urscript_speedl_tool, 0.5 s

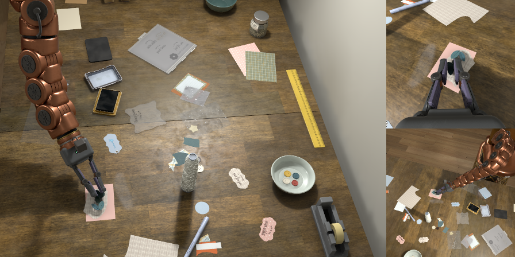R -142 1202 678, 51 53 -68, -80 0 -60, 13. Camera 1234, 7 80 59, 100 -9 0

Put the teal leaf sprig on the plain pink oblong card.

speedl(in_tool([-0.013, 0.003, 0.008, -0.01, -0.01, 0.00]), a=5)
rq_move(226)
